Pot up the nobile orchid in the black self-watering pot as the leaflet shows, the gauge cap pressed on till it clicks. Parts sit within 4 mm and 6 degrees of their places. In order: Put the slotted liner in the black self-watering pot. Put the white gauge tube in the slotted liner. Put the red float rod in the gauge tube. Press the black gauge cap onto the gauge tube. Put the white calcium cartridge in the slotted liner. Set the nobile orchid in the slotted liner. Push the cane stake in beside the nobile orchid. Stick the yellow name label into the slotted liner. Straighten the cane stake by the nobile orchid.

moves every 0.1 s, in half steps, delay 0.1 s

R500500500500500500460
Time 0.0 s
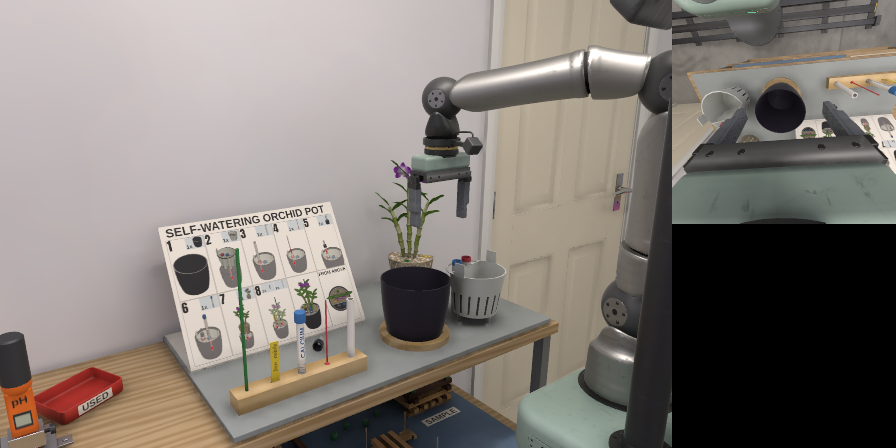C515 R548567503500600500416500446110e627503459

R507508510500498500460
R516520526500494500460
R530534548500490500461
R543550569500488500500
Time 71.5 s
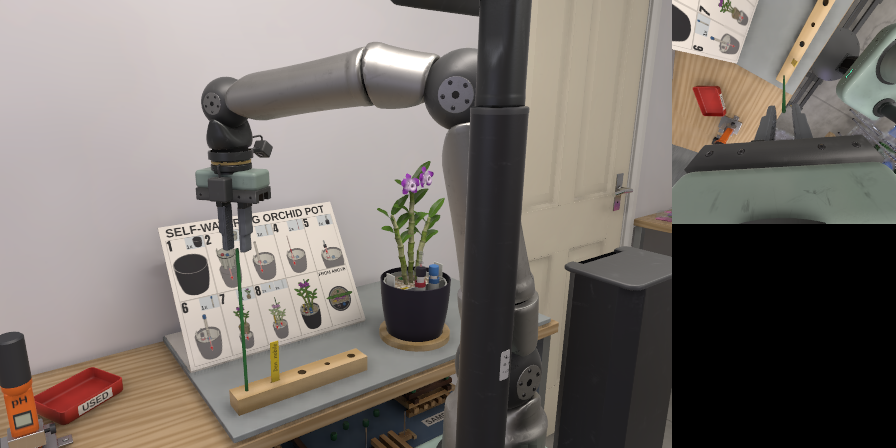C515 R458567458500600499593499462022e539503419

hold
R500502500
R500500500500500500495
hold
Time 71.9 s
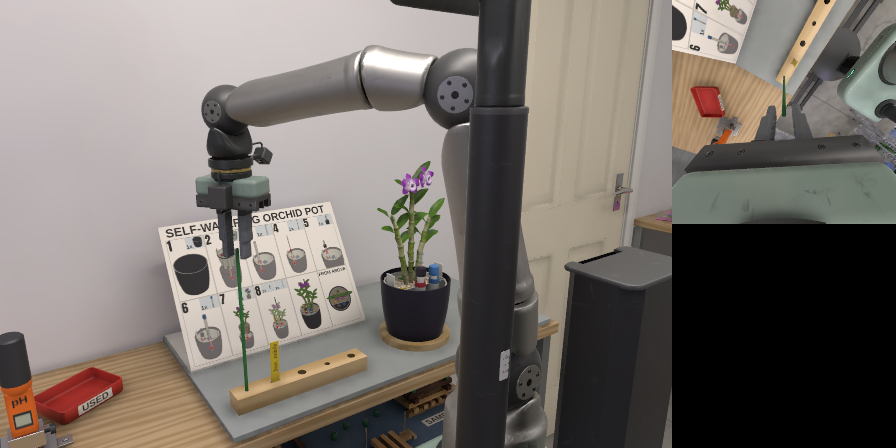C515 R458568458500600499593500462017e539503419

R500500500500500500495
hold
R500500500500500500496
hold
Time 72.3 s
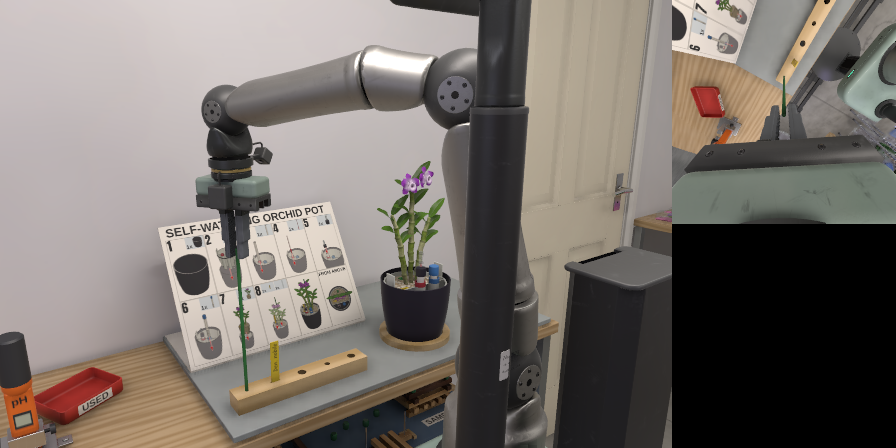C515 R458568458500600499593500462006e539503419

R500500500500500500497
hold
hold
hold
R500478500
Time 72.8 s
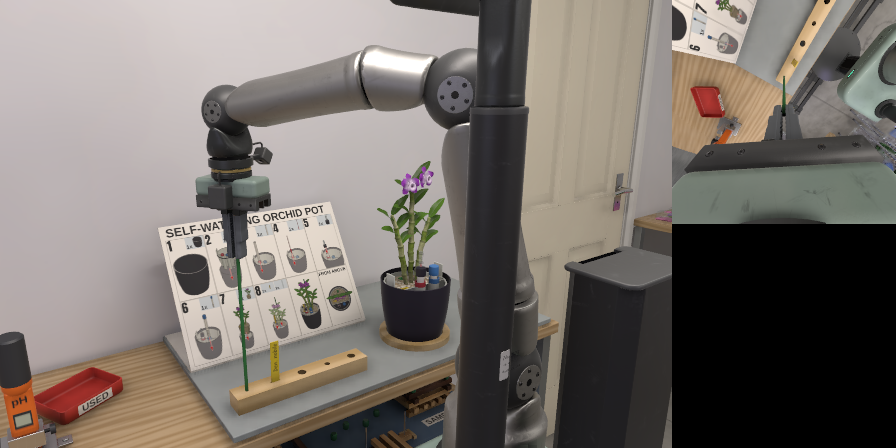C515 R458568458500600499593500462004e539503419

R500452500500500500504
R503424503
R505402507
R513392516e486502493
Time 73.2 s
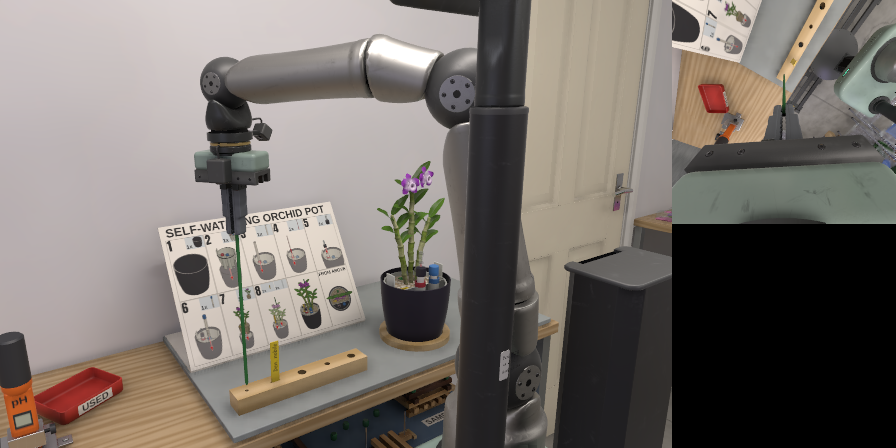C515 R459552459500600500593500462004e540503420

R523394529e479504492
R538408547
R551428567
R562454582
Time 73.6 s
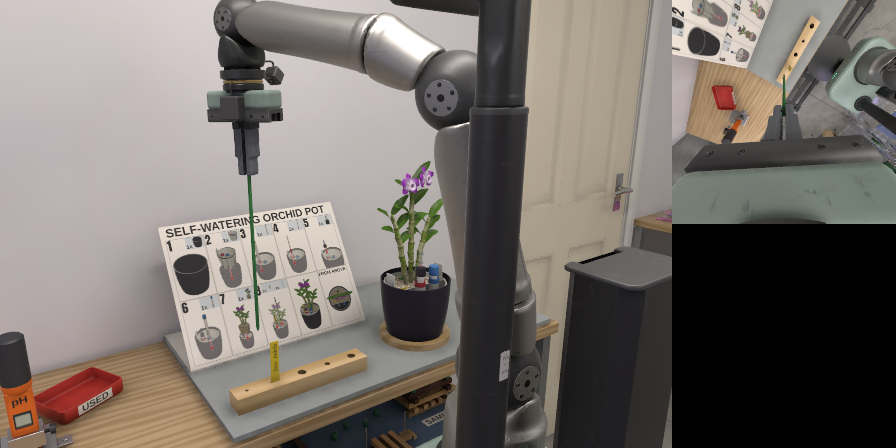C515 R467532469500600499593500462004e536504420

R569476588
R573490593
R573498593e489502516
R571502594502502499500e479506518
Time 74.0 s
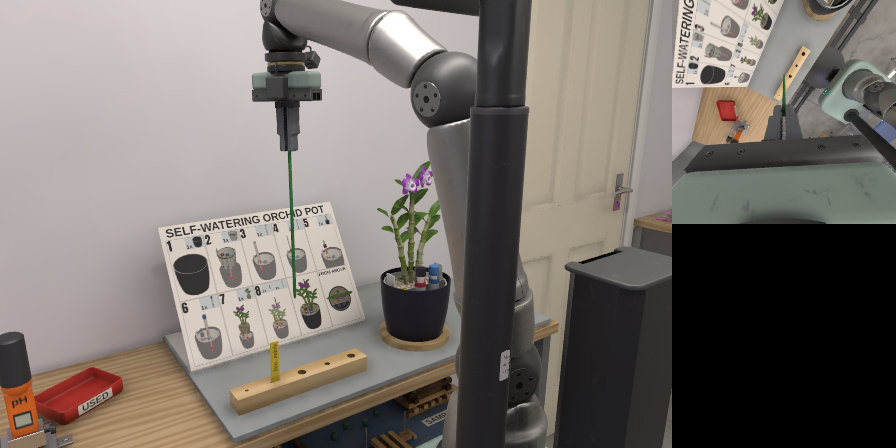C515 R483528489500600499593500462004e535504425

R570502592e472508525
R573502593e467512534
R573502593e465516546
R574502590e470518557
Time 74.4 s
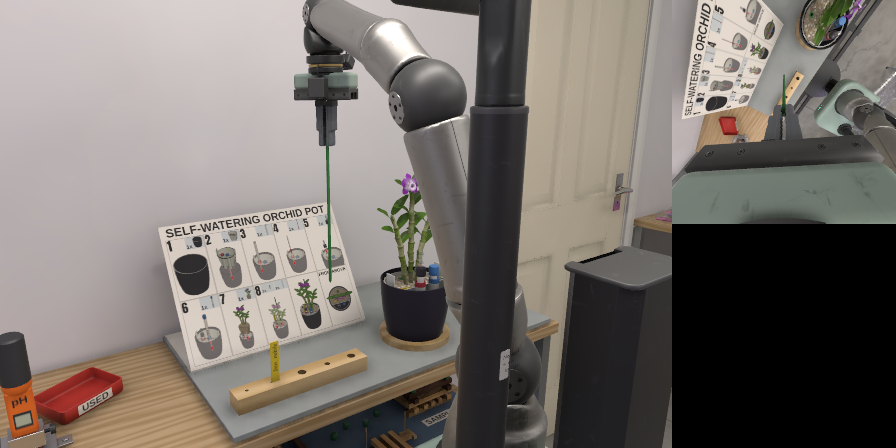C515 R499529510500600499592500462004e528507433

R577504587e479518562
R585508576e494516557
R591512565e514508546
R586514548e527500532
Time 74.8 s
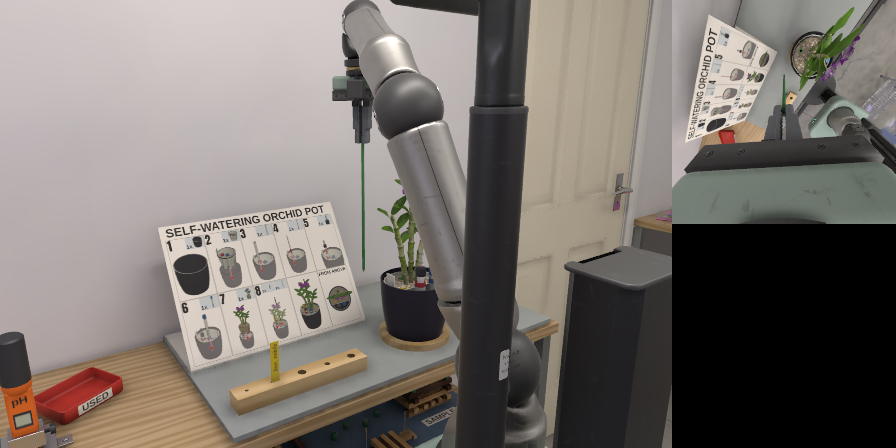C515 R517531527500600499592500462004e526510446

R573514534e524500520
R551510522e520500511
R530506513e518498505
R515502504e512498502
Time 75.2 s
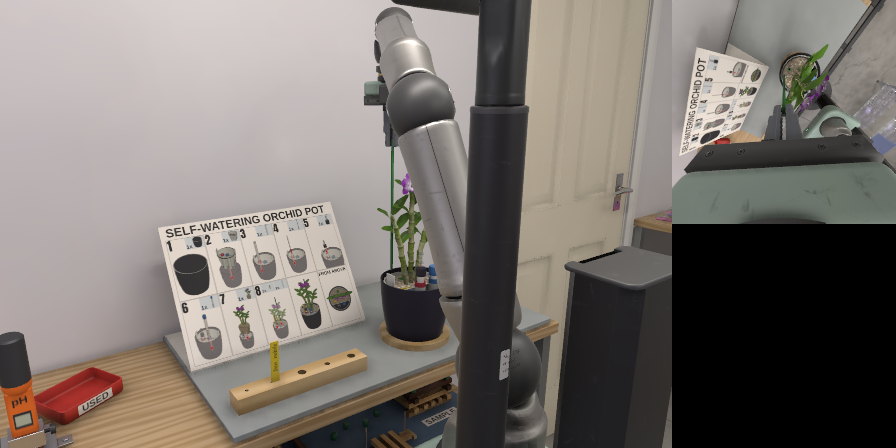C515 R529533532500600500592500462004e531509449

hold
hold
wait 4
R512510502
R523518503503498501500
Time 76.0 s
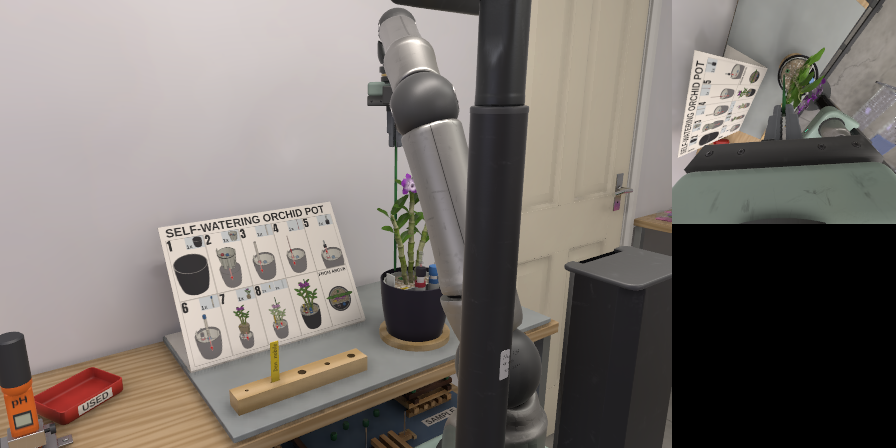C515 R530533533500600500592500462004e532509449

R521520504
R512520502
R504520500
R502514499
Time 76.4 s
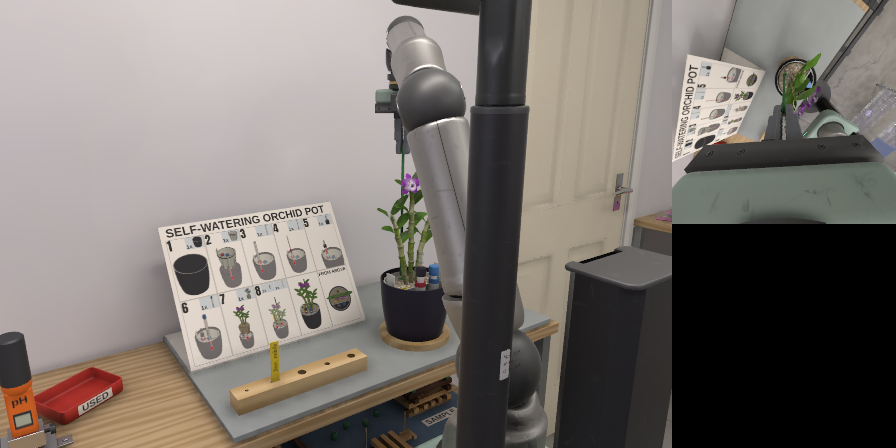C515 R534538533500600501593501462004e534508447

R500508500
hold
R498508501
hold
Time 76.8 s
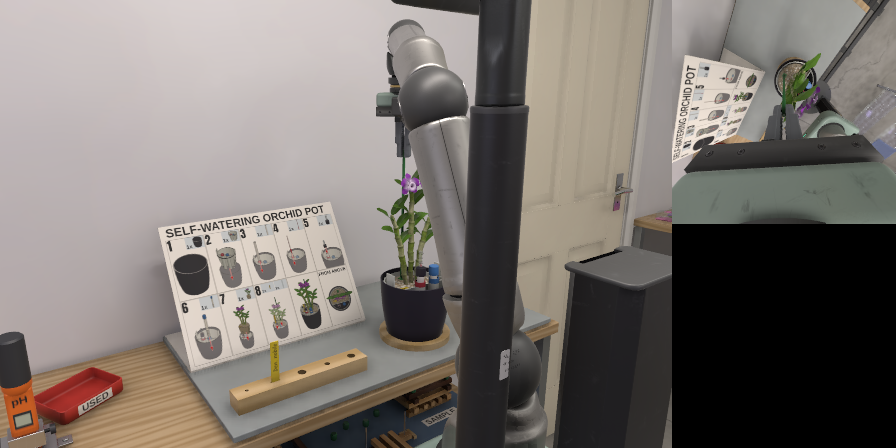C515 R534539533500600501593501462004e534508446

hold
hold
R498496501
R498486501
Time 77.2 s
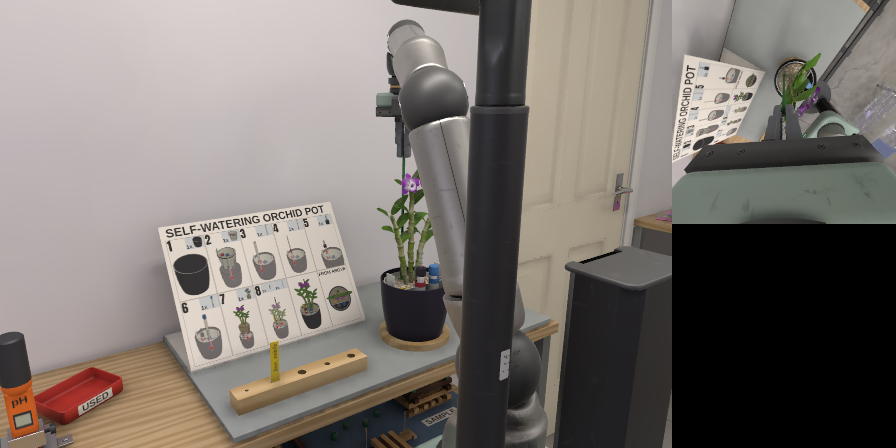C515 R534538533500600501593501462004e534508446

R500482500
R502486499
R501492502
hold
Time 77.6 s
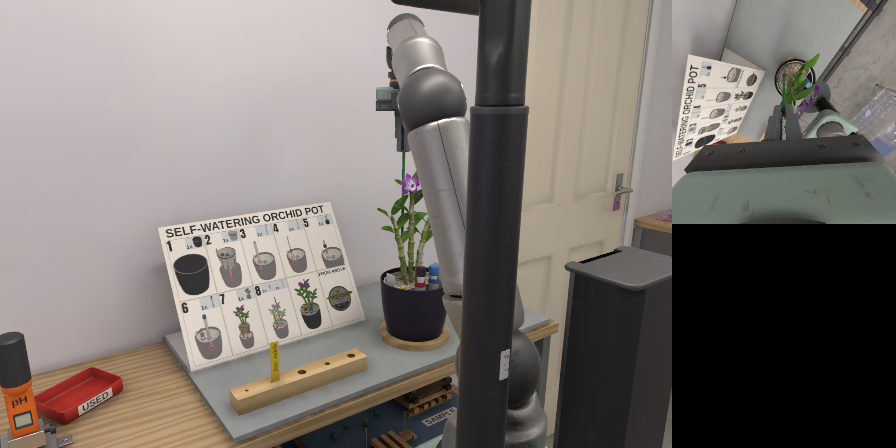C515 R534535533500600501593501462004e534508448

hold
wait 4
R499508498
R499516498498500501500
R501518497
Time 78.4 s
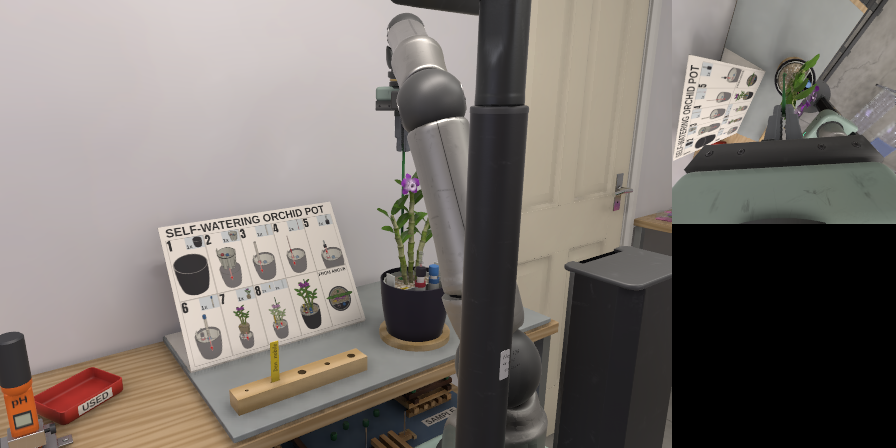C515 R534537533500600501593501462004e534508447

R501516502
R500510500
hold
hold
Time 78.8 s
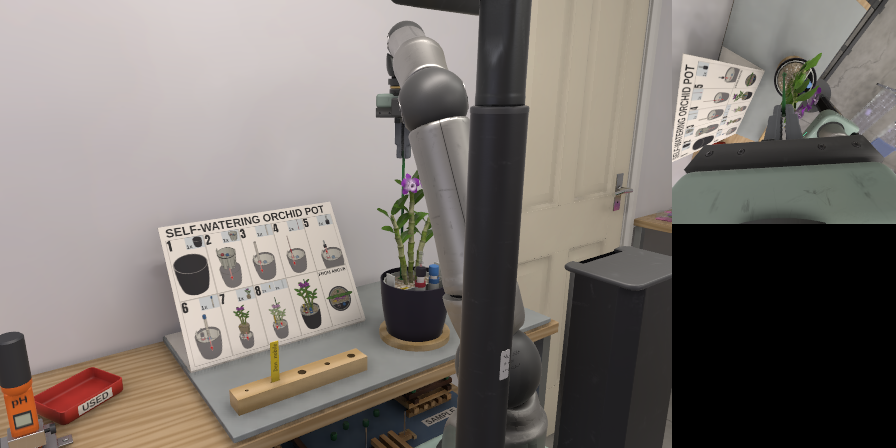C515 R534539533500600500593500462004e534508446

hold
R498512501500500500509
R494528502
R494536501
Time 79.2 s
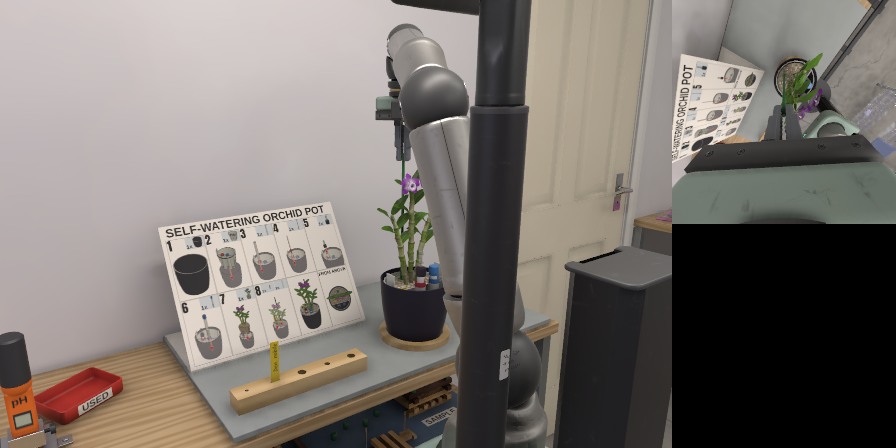C515 R534542533500600500593500462005e534508446

R496538500500500500509e496500491
R500530500
R498520501
R500508500
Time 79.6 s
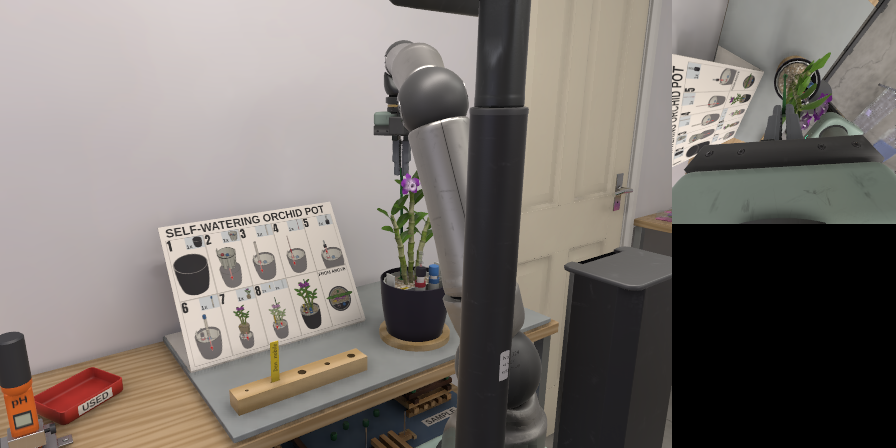C515 R533549533500600500593500462005e534508444

hold
R500500500
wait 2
R500500500500500500510
hold
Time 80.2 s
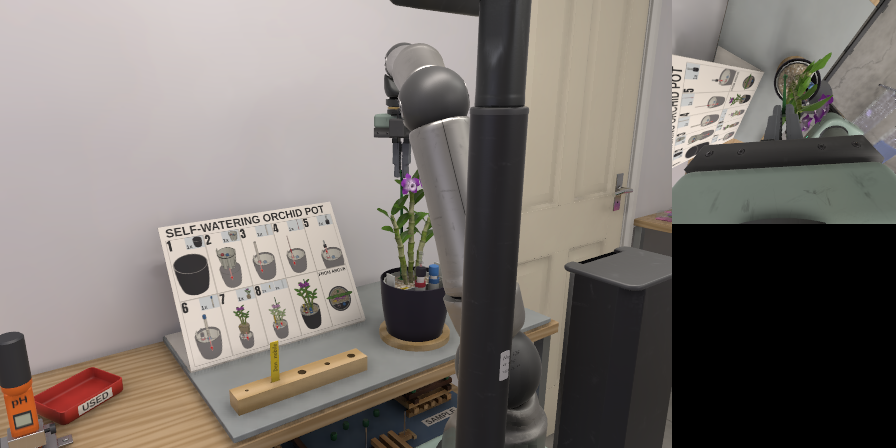C515 R533549533500600500593500462015e534507444

hold
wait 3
R500480500
R497458497502500499505
R482444484507504497500
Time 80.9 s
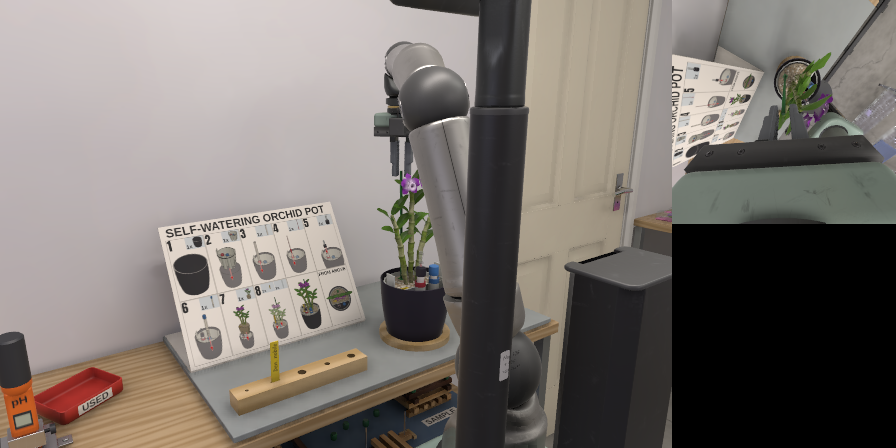C515 R533546533500600500593500462015e534508445

R465442465515510494500
R448462446523514488500
R435484435528518484500
R427498427529520481500
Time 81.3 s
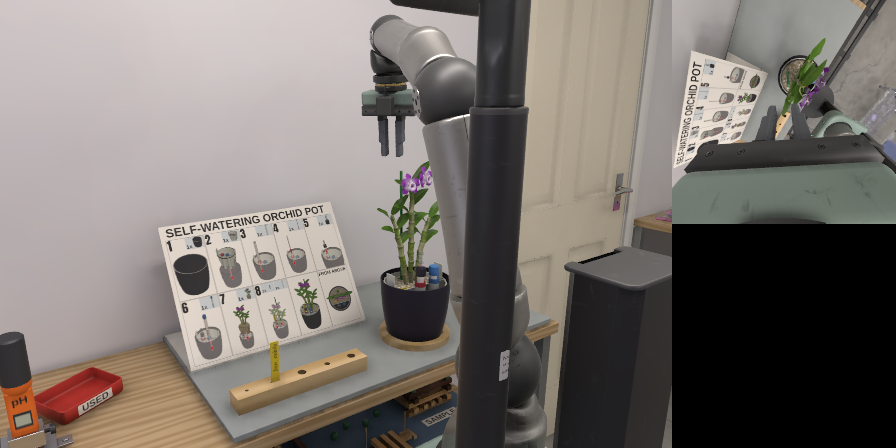C515 R524536524508599514589499455020e546503430

R427508427531520480500
R429518426530520478500
R431526425530520478500
R430538430528520479500
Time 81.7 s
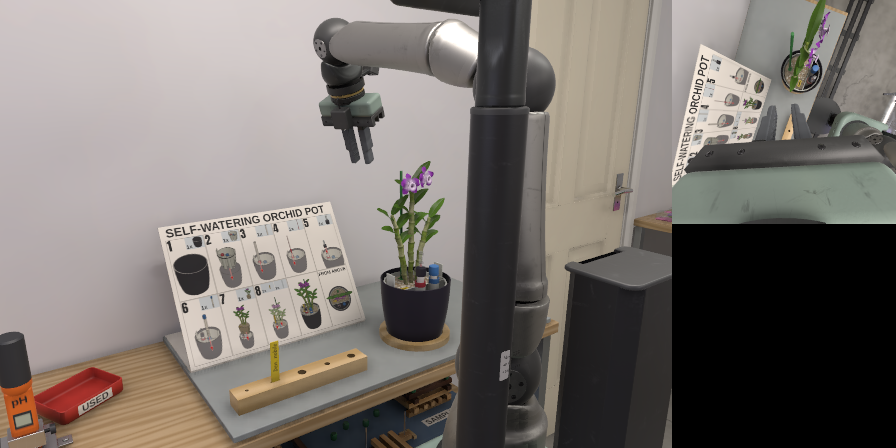C515 R508539507526590534581498442020e557502426

R436550432524518481500
R440562437523516482500
R445570439521516482500
R449578443519516483500
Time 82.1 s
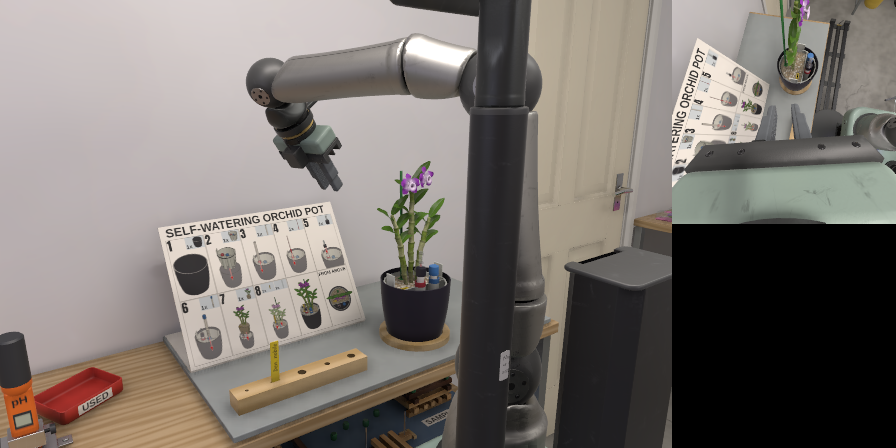C515 R494551492544577546573499431020e547502424

R452584449517514484500
R455588452515512485500
R458588453513512486500
R460588452513512484500
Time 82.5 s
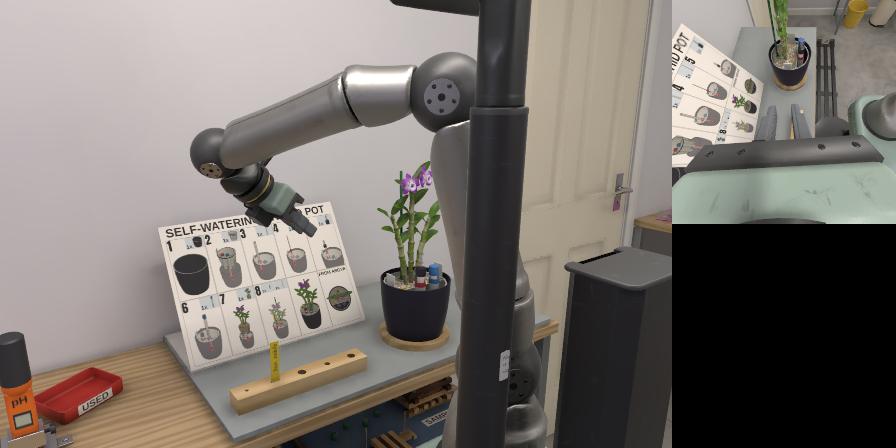C515 R483570481558564550565500424020e528506421

R457590451513512484500
R458590453513512484500e396548471
R460586454511512484500e400556469
R468578462508510488500e415554476
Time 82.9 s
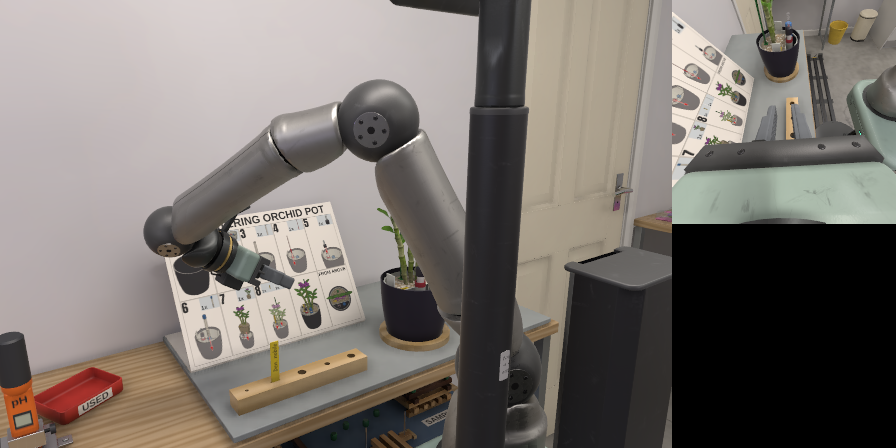C515 R474590470570550550558500418020e504517415

R478570475505506491500
R487552486502504495500
R495532493501502497500
R500516500
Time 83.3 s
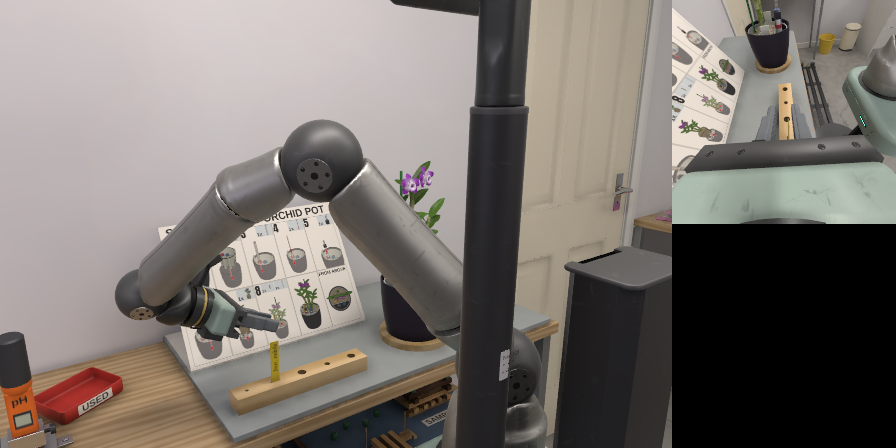C515 R470603465576544548554500416020e494525412

hold
R500500500
hold
hold
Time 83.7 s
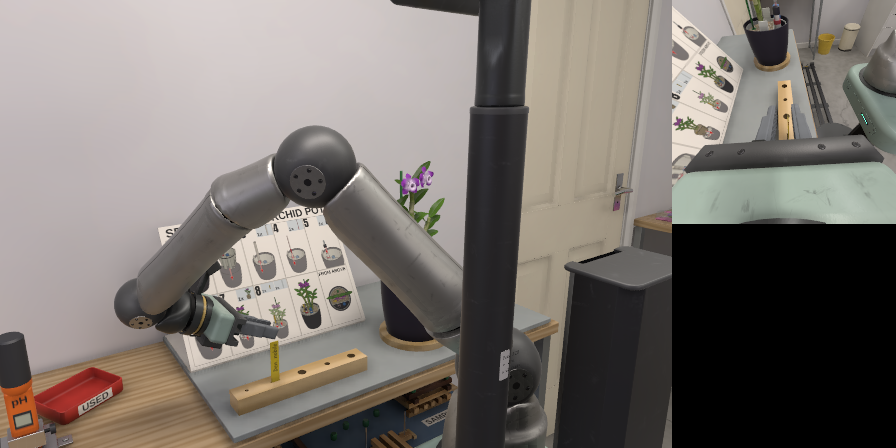C515 R470604465576544548554500416020e494525412

R503516501
R505532502
R506542504
R506544504
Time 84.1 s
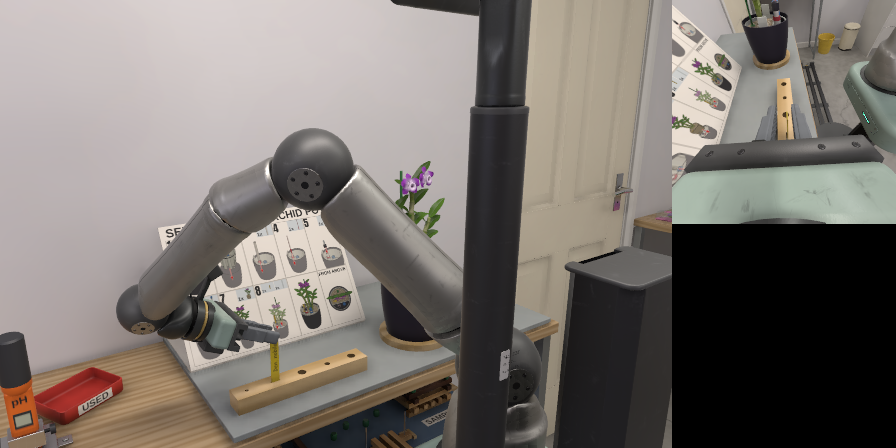C515 R470609465576544548554500416020e491527412

R503536503
R503524501
R503512501
hold
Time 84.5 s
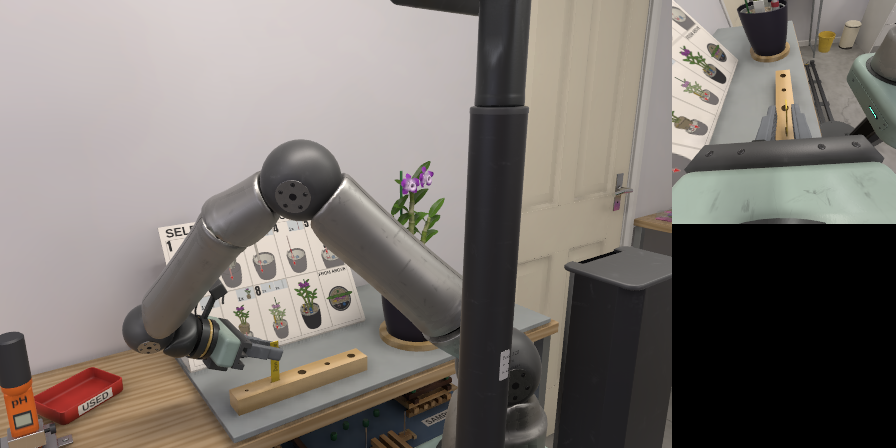C515 R471616466576544548554500416020e489529413

hold
R500500500500500500495
hold
R500500500500500500495
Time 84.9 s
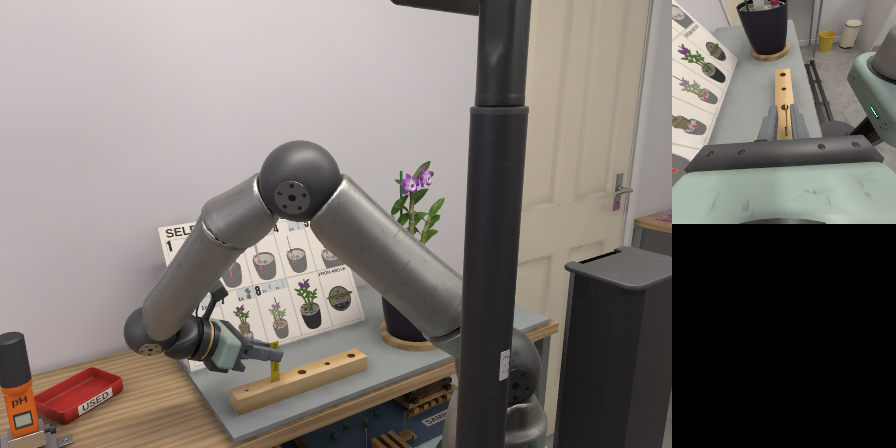C515 R471616466576544548554500416015e489529413

hold
R500500500500498500497
hold
R499500498500500500497
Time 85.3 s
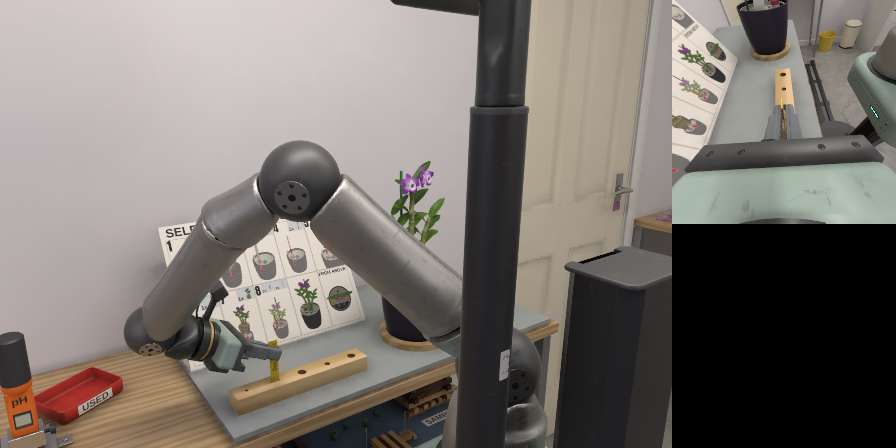C515 R471616466575544549554500416005e489529413

hold
hold
hold
R501480502
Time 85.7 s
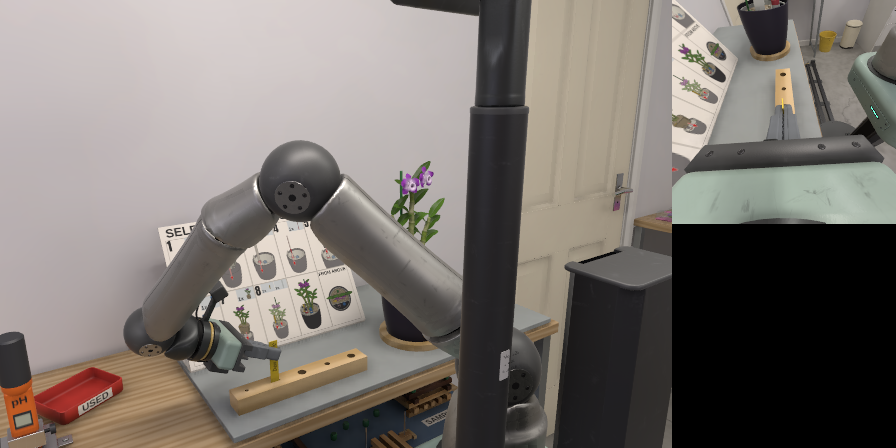C515 R471616466576544549554500416001e489529413

R501454502
R503426501
R505404502
R517394510
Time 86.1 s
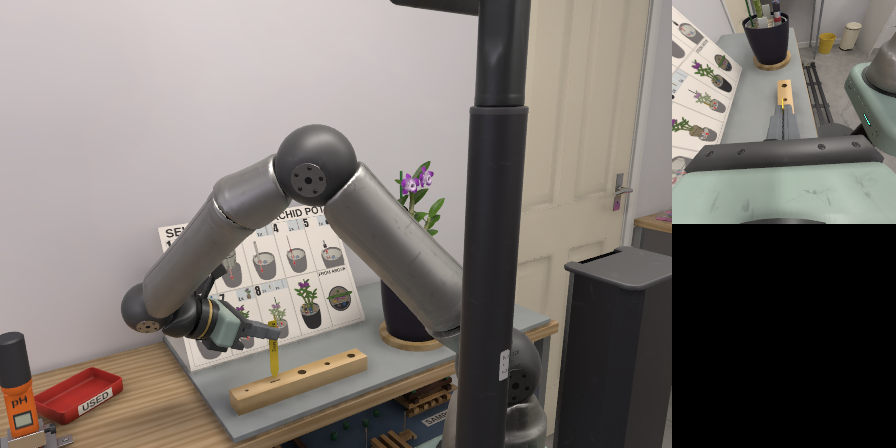C515 R472601466575544549554500416001e497522414

R532396519e565454504
R553410532
R572430541
R585454550
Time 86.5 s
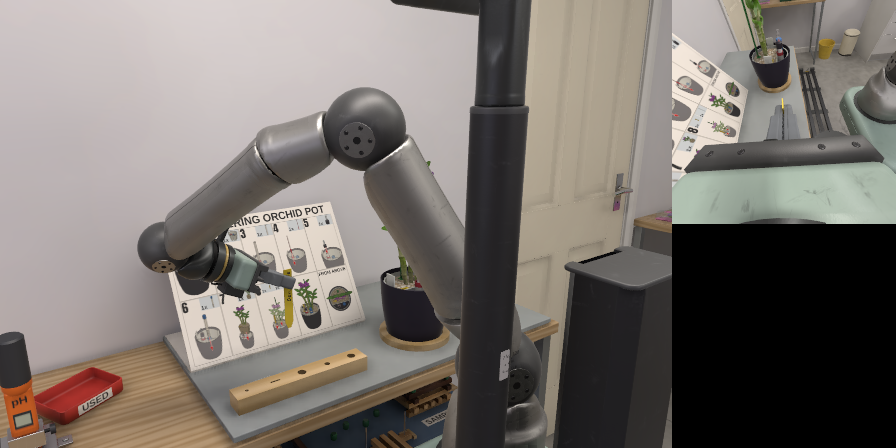C515 R483581473575544549554500416001e513512417

R593474554
R598490556
R599498557
R596500556
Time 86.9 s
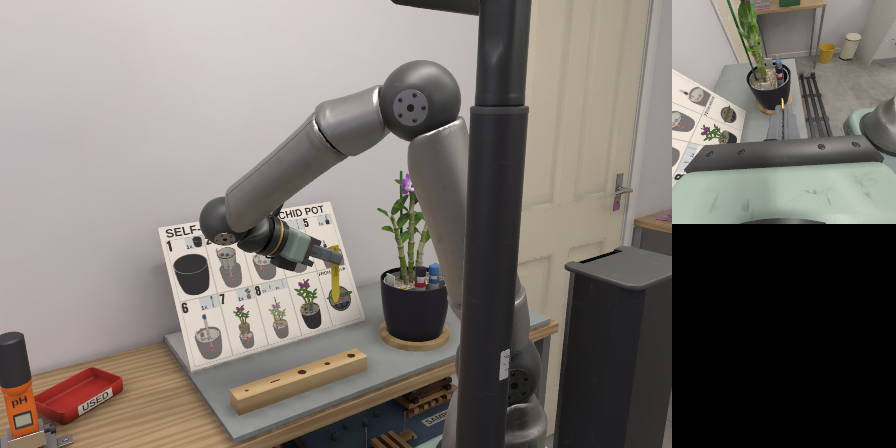C515 R505578485576544549554500416001e530505422

R593502554
R582502548
R567502539
R546500526
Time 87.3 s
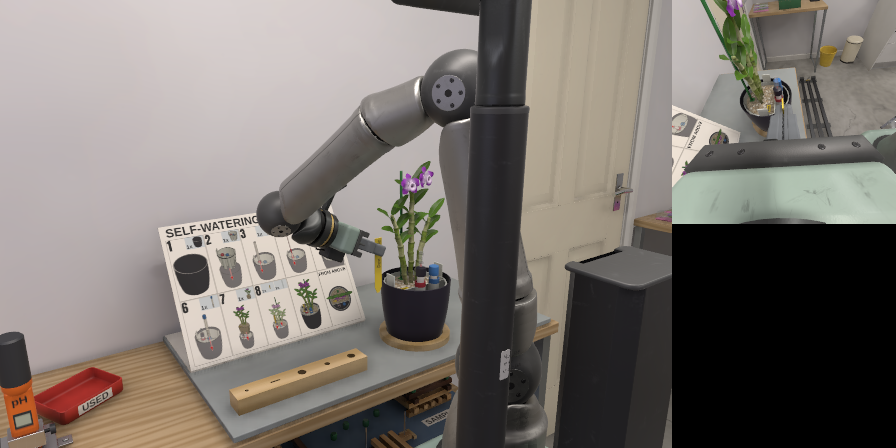C515 R523578496576544549554500416001e542503425

R529500516
hold
R503500501
R500500500
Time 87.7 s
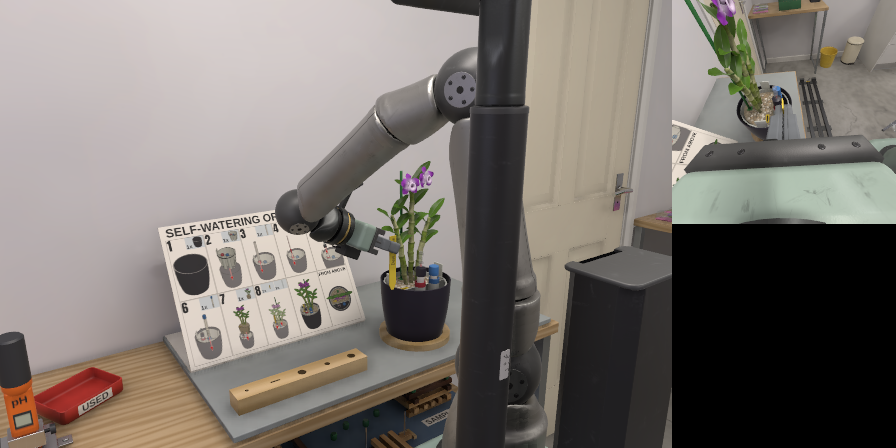C515 R527578498576544549554500416001e544503425

hold
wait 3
R507500517
R516502532
R521504543498498501500
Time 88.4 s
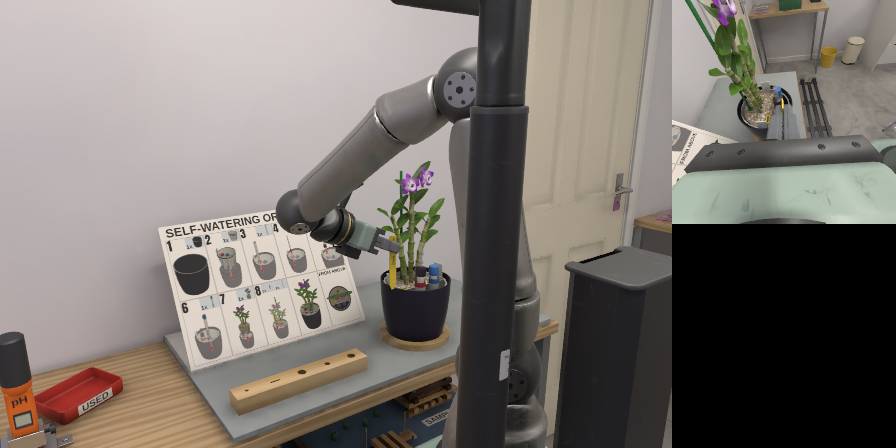C515 R528578501576544549554500416001e543503426

R521506550
R524508551
R520510550
R515516544
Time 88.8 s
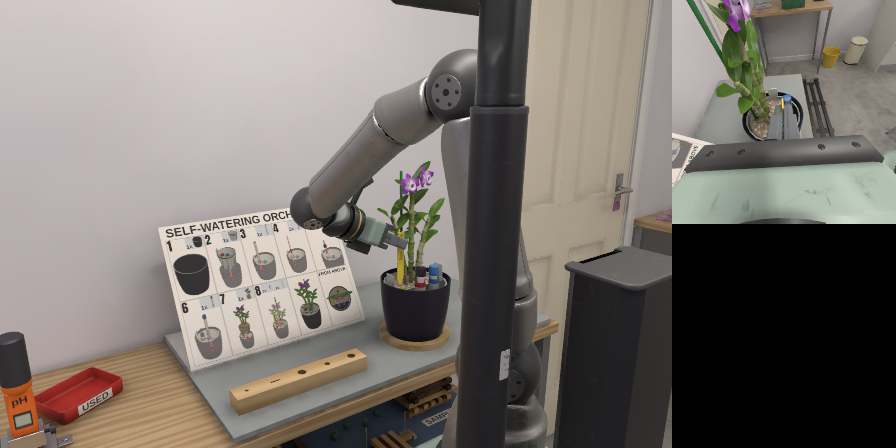C515 R533580511575544549555499416001e539503428

R507520536
R503520523e465508504
R500518509
R498512501
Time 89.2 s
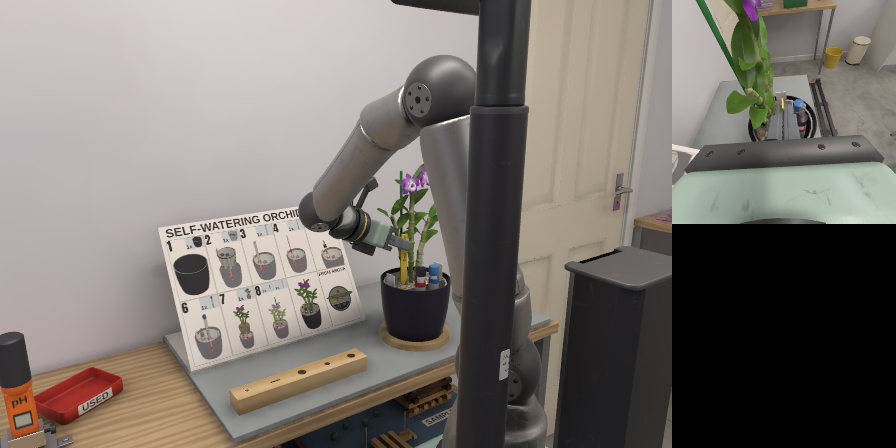C515 R535584518575544549555499416001e532505429

hold
R500500500500500500500
hold
hold
hold
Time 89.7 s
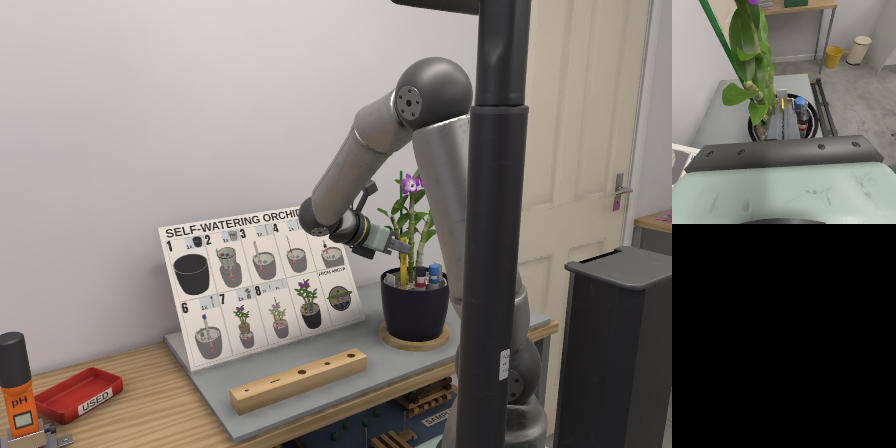C515 R535585518575544549555499416001e532505429

R500504500
R500510500
R500512500
R500508500
hold
